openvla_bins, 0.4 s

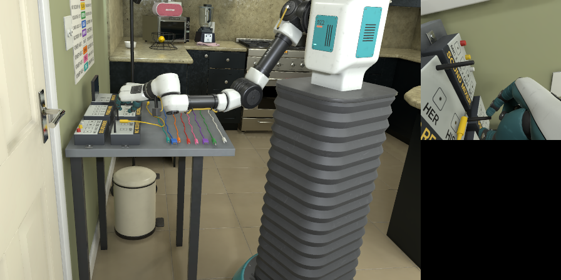R -311 -113 1388, -38 43 82, -92 -24 -30, 10, tips 15 29 125, 15 64 126, 6 44 74, -10 40 66, -21 39 59. Base. Camera 1338, 6 -94 -34

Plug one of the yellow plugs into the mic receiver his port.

130 106 121 84 146 157 27 128 128 128 128 128 128 128 128 128 128 128 128 128 128 128 128 128 128
